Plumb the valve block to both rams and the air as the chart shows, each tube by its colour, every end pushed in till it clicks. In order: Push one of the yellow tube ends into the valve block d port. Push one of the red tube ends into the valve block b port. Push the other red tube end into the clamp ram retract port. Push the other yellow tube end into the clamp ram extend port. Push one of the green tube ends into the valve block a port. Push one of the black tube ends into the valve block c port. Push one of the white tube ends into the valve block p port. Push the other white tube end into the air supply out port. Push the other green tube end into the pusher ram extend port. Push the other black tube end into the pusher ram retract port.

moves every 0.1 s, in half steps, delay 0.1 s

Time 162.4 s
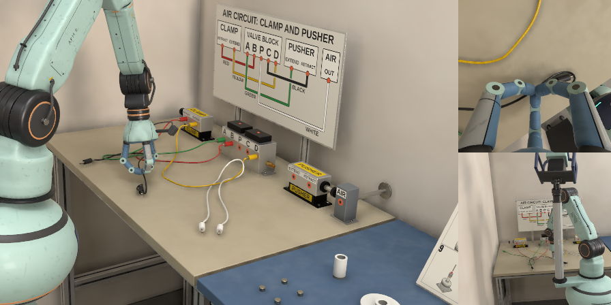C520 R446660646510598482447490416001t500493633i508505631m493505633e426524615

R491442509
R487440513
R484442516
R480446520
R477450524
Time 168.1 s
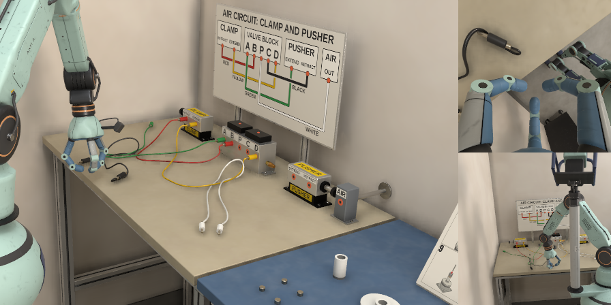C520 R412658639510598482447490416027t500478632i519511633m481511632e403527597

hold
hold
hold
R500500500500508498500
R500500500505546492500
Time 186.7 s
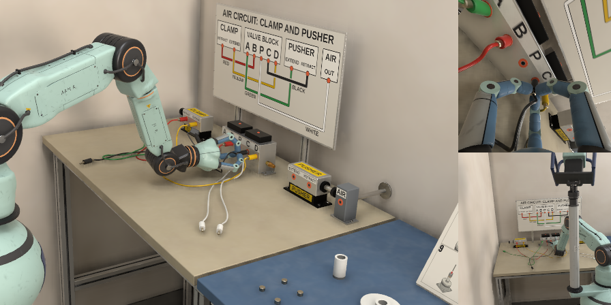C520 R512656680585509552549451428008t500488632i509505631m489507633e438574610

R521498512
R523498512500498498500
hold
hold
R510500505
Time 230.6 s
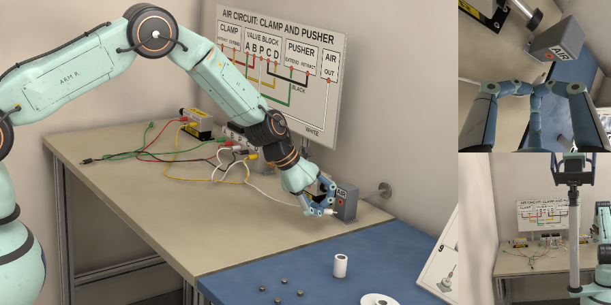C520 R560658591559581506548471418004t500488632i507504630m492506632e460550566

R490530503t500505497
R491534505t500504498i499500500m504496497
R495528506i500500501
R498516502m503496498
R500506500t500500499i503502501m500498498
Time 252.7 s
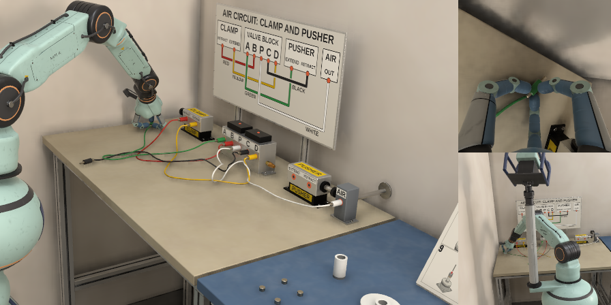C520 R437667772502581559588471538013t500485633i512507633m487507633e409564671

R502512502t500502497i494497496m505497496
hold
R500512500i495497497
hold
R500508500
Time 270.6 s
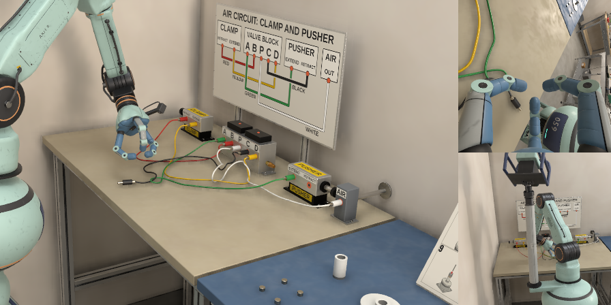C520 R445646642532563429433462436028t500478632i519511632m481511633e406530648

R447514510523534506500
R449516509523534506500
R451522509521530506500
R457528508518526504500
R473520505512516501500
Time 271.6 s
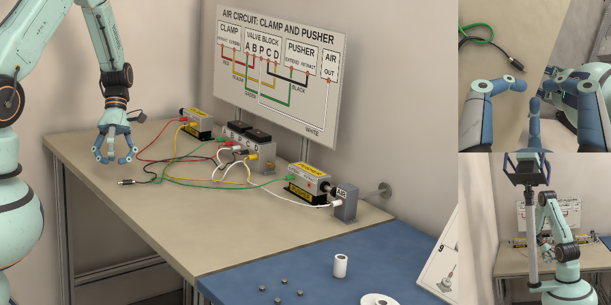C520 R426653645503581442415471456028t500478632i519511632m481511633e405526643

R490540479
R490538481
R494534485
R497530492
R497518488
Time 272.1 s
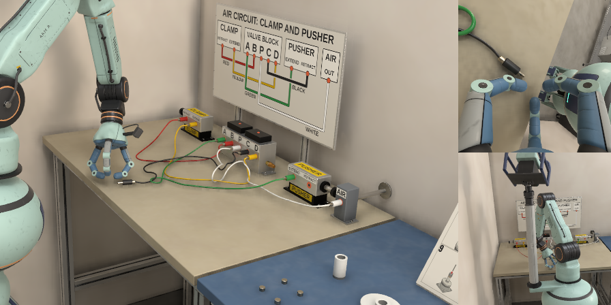C520 R424663640503581441415471456028t500478632i519511632m481511633e408531647

R498506480
R503500472
R505500468
R511500469
R515500471
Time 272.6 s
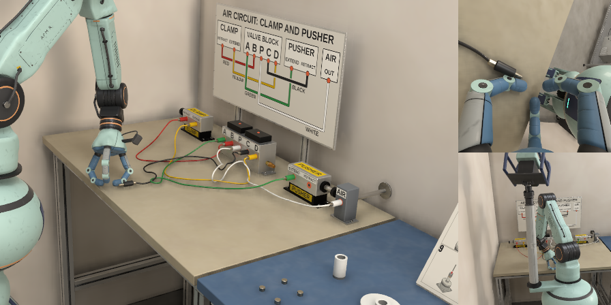C520 R424665634503581442415471456028t500478632i519511632m481511633e410531646

R517500476
R516498482
R509490493
R500478500
R498466502
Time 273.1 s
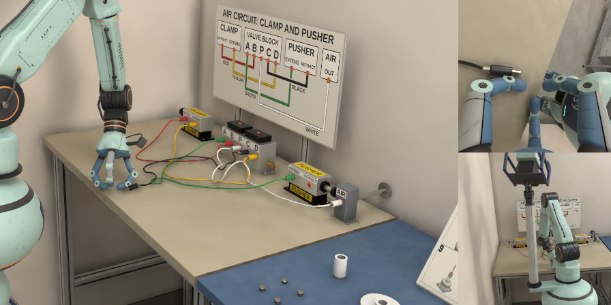C520 R428664629503581442415471455028t500478632i519511632m481511633e412530643

R502460502
R516470516500506502500
R531486529498514502500
R538494536498516500500
R538494538500516500500
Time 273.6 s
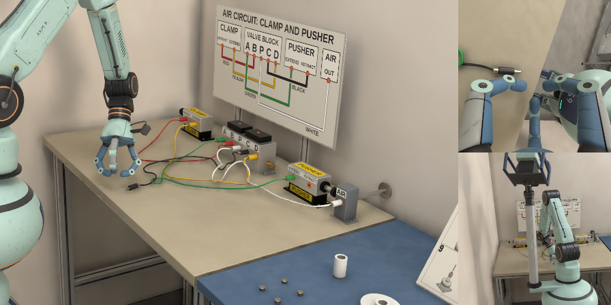C520 R431657632500581441413470460028t500478632i519511632m481511633e410526639

R536492538500516500500
R536492538500516500500
R538494538500516500500
R534494536500514500500
R522496522500508500500
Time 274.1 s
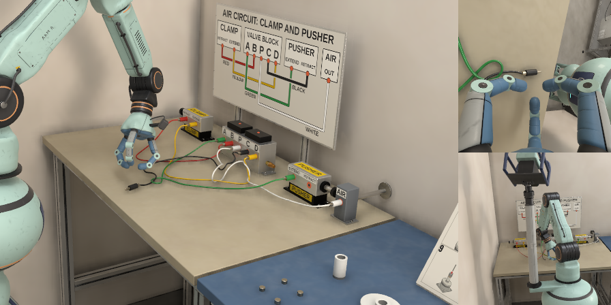C520 R441655643491581442408470473028t500478632i519511632m481511633e415532641

hold
hold
hold
R481508488500498500500
R462516476500496500500
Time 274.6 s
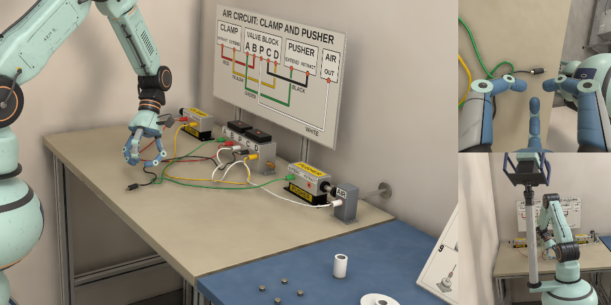C520 R443654646489581442407470477028t500478632i519511632m481511633e417533642

R455518471
R455516473500496500500
R455516473500496500500
R455518473500496500500
R457518471500496500500
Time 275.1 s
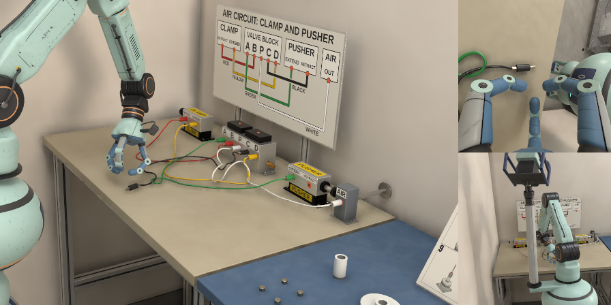C520 R432659639491581442408470473028t500478632i519511632m481511633e414531642

R461518474500496500500
R476522481
R495526487
R510518485
R516506478
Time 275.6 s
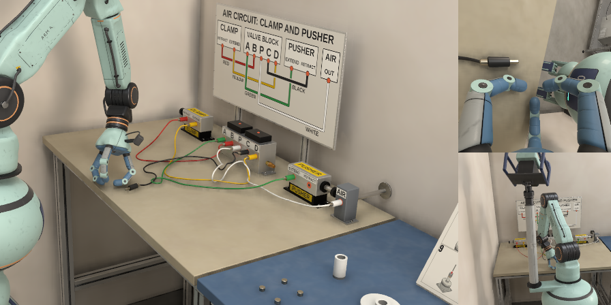C520 R425665633493581441409471471028t500478632i519511632m481511633e413532644

R521500472
R527500471
R531500475
R530498481
R517490490
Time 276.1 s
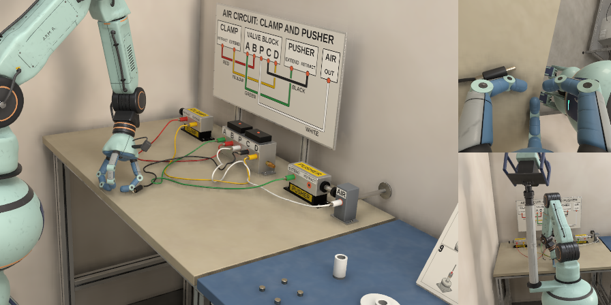C520 R431665626492581442409470471028t500478632i519511632m481511633e417532640

R504478498
R498466500
R506460503
R524470519500502500500
R542482537500504500500
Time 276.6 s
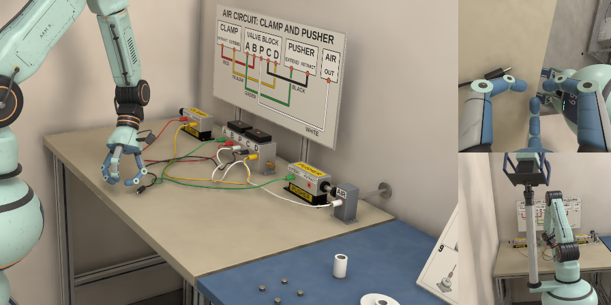C520 R434659625492581442409471471028t500478632i519511632m481511633e415527636

R550490545500504500500
R550492545500504500500
R550492545500506500500
R548492543
R529496527500502500500
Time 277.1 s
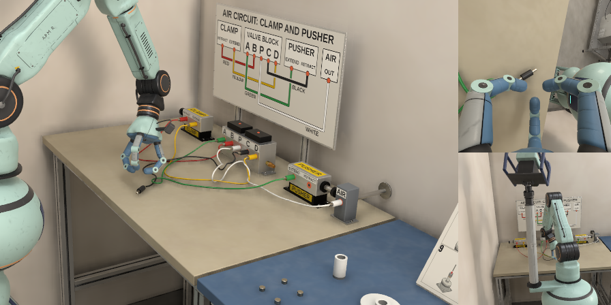C520 R445655635490581442408471474028t500478632i519511632m481511633e418531638

hold
hold
hold
R496512485500508500500
R491526469500516500500
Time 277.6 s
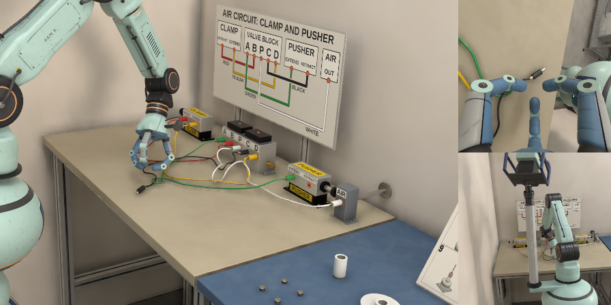C520 R449655640489581442408470476028t500478632i519511632m481511633e420533639

R488532463500518500500
R487530466500516500500
R490528477
R494528485
R497524494
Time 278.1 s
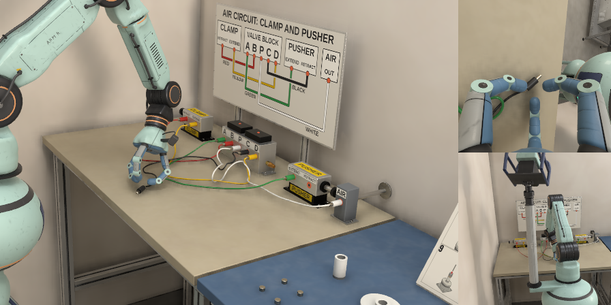C520 R447662632482581444405470488028t500478632i519511632m481511633e424536638

R500516498
R500508500
R500504500
R500504500500502500500
Rt500499501
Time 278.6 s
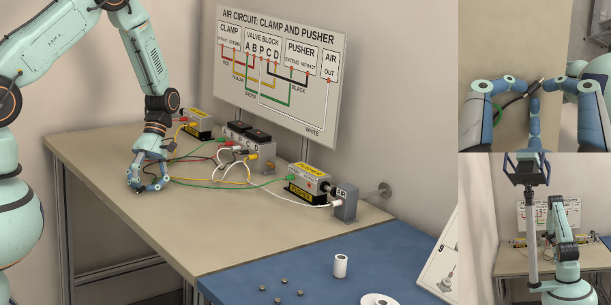C520 R446666631482581444405471488028t500479632i519511632m481511633e426538638

Rt500505501i496498500m504497500
R500502500500498502500
R502500502500496502500i496498500
R500502502t500504500i496498500m504497500
R500504502t500504500i496498500m504497500
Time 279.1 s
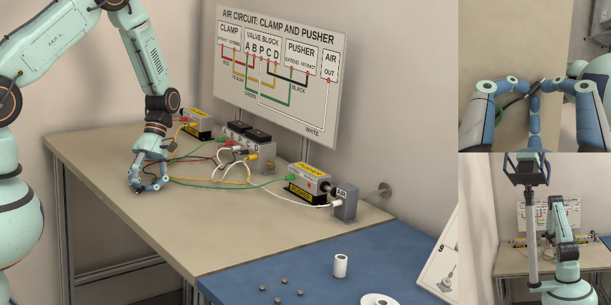C520 R447666631482581444405471487019t500483633i516509632m485509633e425538638

R500506500t500504500i496497500m504497500
R500508500t500499500i496497500m499500500
R498510500t500500499i499499500m501499499
R498512500t500503498i496498498m504497497
Rt500504498i496497497m505496497
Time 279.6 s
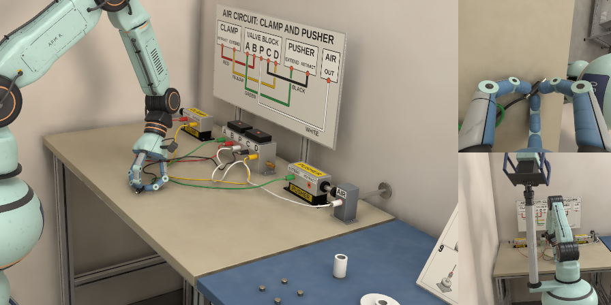C520 R447666632483581444405471487014t500485633i513508632m487508633e426538639

R500514500
hold
hold
R498510498
R498506498
R498502498
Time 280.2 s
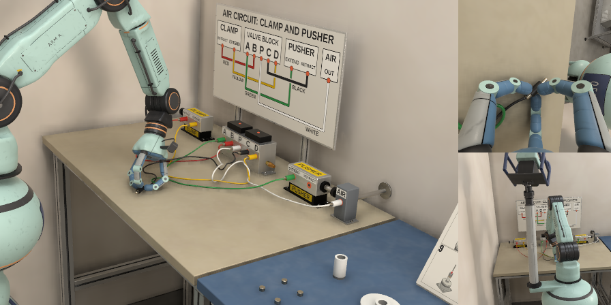C520 R447666632483582445405471487011t500487632i512507630m489509632e426538639

R498494500
R498484500t500503498i498499500
R498474500t500504497m506495496
R500462500
R500458498
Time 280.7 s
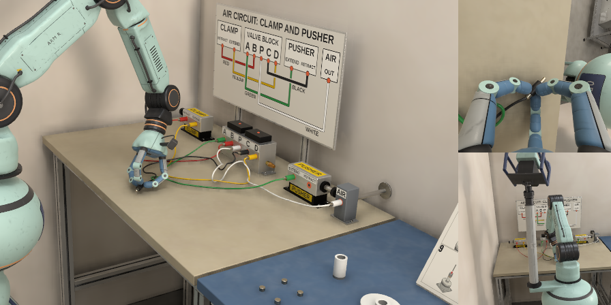C520 R447663632483581444405471487010t500486632i510505630m488509633e424536638

R500472500
R500490500
R500498500
hold
R500500498498498500500
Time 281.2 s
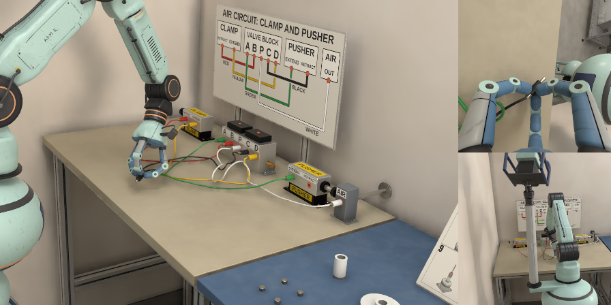C520 R447657632482581444405470487010t500486632i510505630m489509633e422532636

R503492486498484500500
R507482475498468500500
R510478467496462500500
R514478463494462499500m505494495
R518480460494462499500
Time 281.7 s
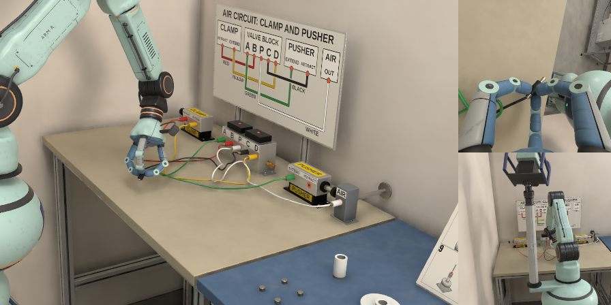C520 R448654627493580440409470470010t500486632i510505630m489509633e419529634

R523482454492462499500
R528484445490464499500
R537486438488464499500
R543490436484466496500t500505497i498499500m506493495
R545494432481466494500t500506496i497499499m507492494
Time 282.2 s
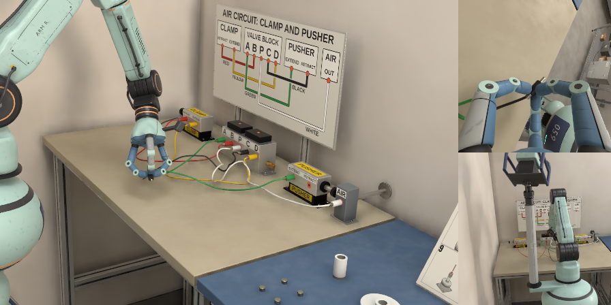C520 R456649613515575436425467443010t500486632i510505630m489509633e416524628

R552494429479468492500
R556494427481468490500
R562496424485464490500
R564496426491462493500i499499500m507492493
R565496433496462496500
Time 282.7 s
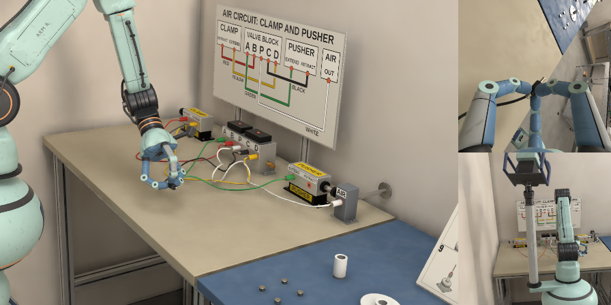C520 R472647594540563434443461428009t500486632i508505629m488508633e421525622

R564494442498462498500
R565494453498462498500
R564494463500462498500
R561496472500460498500
R562496482500460498500
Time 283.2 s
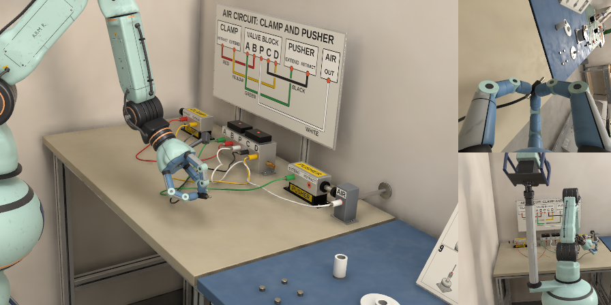C520 R490646581561562451470460413009t500486632i509505629m488508633e425524609

R561496496500460498500
R556496504498464498500
R534498506500478498500i500499501
hold
R502500500i502500502
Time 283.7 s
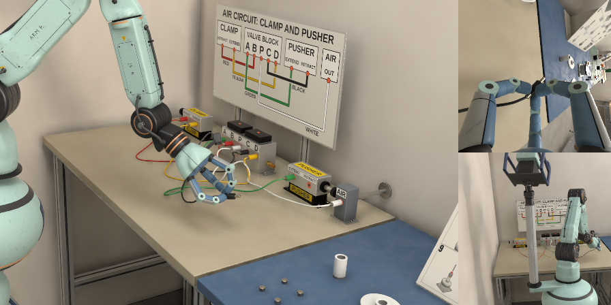C520 R504646580574561471497460408009t500486632i509505629m488508633e428525601

Rt500505497i503501503m505493495
hold
Ri502501502
Rt500505496
R502500500i500499500
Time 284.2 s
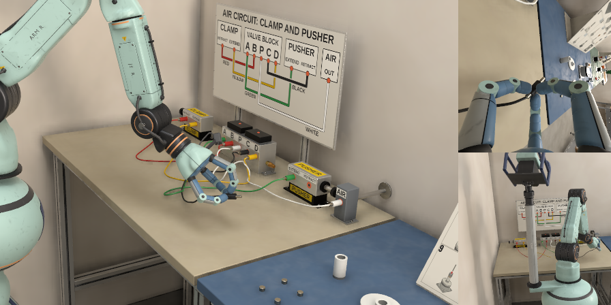C520 R505646580574561472498461408011t500486633i511505632m488508633e428525601

hold
hold
hold
R521498512498484498500
R543498527498468496500
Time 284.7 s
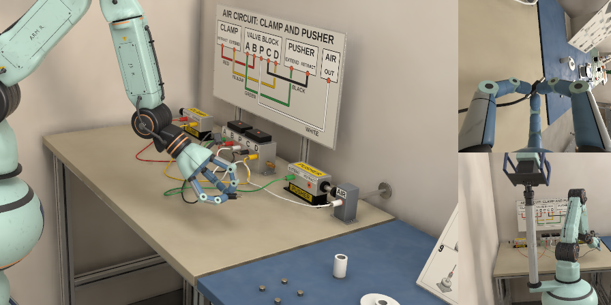C520 R505646581575561473500460408011t500486632i511505632m488508633e428525601

R553498534498464496500i498499499
R553500536498462498500t500506496i497499498m506493494
R552498540500462500500i496498497m507492494
R552496544502462502500m507492493
R551498546502462504500
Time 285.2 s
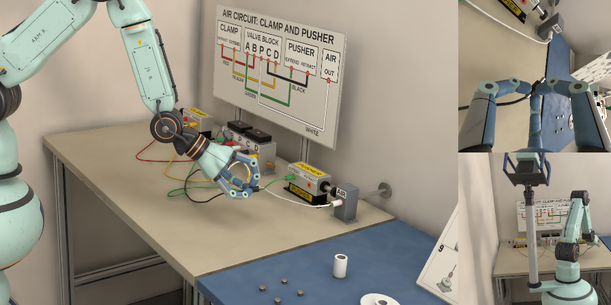C520 R520645591581559499529459413010t500486632i510505630m488508633e432528598

R551502548499462508500i499499499
R553506550499462510500i499499500
R553510550497464510500
R557518552497466508500
R561526555497470508500
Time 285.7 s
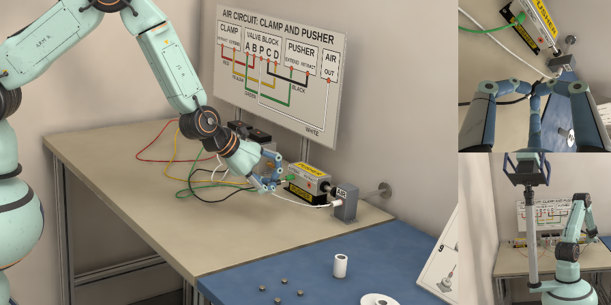C520 R533647606572565524559462429009t500486632i509504630m488508633e437533596

R557532552497474506500
R551530548500478504500
R542526537500484504500
R532518525498488502500
R516510516i501500501m506492494
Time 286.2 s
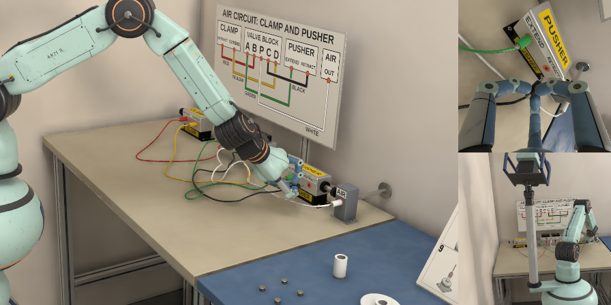C520 R546655618562569537574464443009t500486632i509504630m488508633e447547598

R505502507500498500500t500505497i502501502m505493495
hold
hold
R504500504500500502500
R509500511498498504500
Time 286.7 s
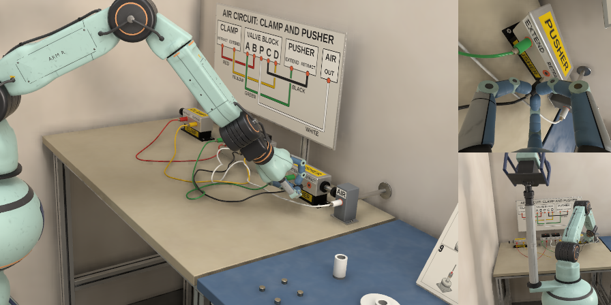C520 R548656620561570538575464444011t500486632i511505631m488508633e448549598

R511500509498498504500
R508502505
R506502501
R506502501
R506502501
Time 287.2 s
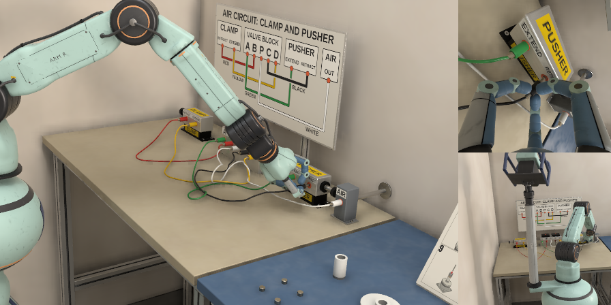C520 R550656621559571537576465446011t500486632i511505631m488508633e449551599

R506504501
R504502500i500499500
R502500502
R502498502
R502500500
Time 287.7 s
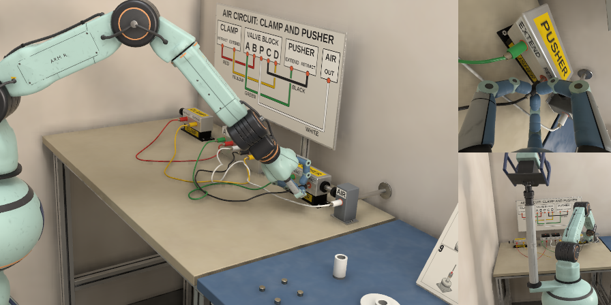C520 R551657622559571537576465446011t500486633i511505631m488508633e450552599

hold
hold
R502500502t500506496i498499499
R504500502502502498500t500508495i495497497m508492493
R506500503502502496500i494497496m509491493
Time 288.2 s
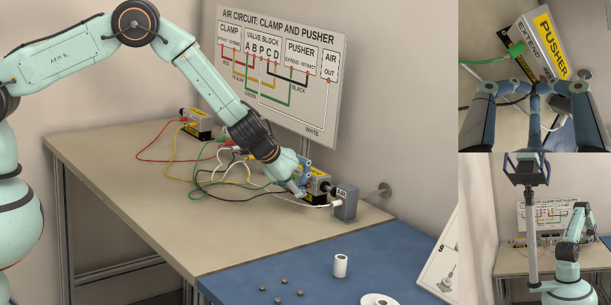C520 R551656622560571537576465445011t500486633i511505631m488508633e450552599

R508500505503500494500t500509494i494496495m510490491
R508500505505500494500t500510493i494496495m511490490
R508500505505500494500t500511492i495497497m512489489
R508500505503500494500i497499500
R506498505503500494500t499511493i499500501
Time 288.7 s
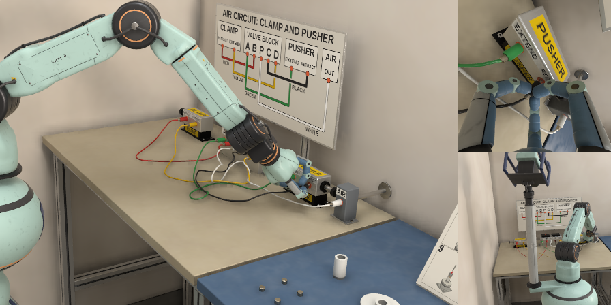C520 R552656622563567539574463444007t500486633i506502627m488507633e450553599

hold
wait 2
R504500500t500506496i500500501m507494495
R502500500t500500499i499500500m501500500
R500500498t500498500i502501500m498501500
R500500500502500498500t500496500i504502500m496502500
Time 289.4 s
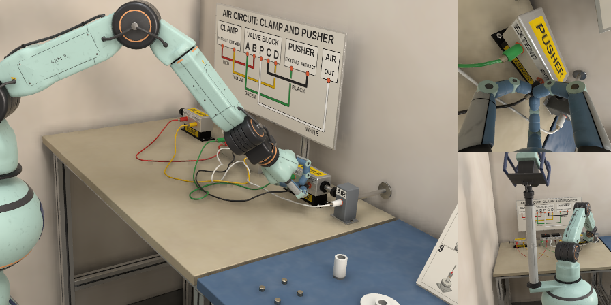C520 R552656623564566540574462444007t500485633i506502627m488507633e450553599

R496504500509498489500t500495500i505503500m495502499
R492508497515498475500m497502500
R495506493519498468500t500498500m498501500
R497504494520498466500i504503503
R496506496519500468500i505504504
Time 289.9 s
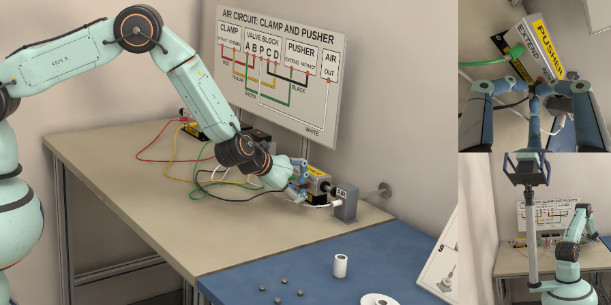C520 R551657622572551546568458441018t500480633i511505627m483510633e452555597

R494508495517500470500t500501500i505504504
R496504496512500479500i503503503
Ri502502502
hold
R500500502
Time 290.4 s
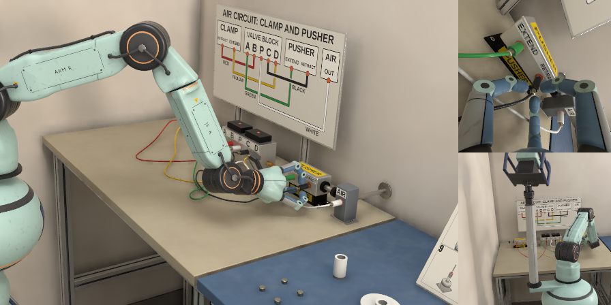C520 R551657621581529551559452435022t500481633i516509632m483510633e455563594

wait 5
Rt500505500i496497500m505498500
hold
Rt500505500m505497500
Rt500504500i496498500m505497500
Rt500504500i496498500m504497500
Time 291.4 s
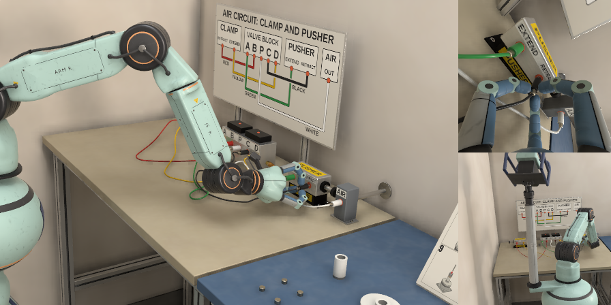C520 R551657621581529551559452435014t500485633i513507632m487508633e455563594

Rt500499500i498499500m505497500
Ri501500500m505497500
Rt500504497i494497496m505497496
R502502502i494497496
hold
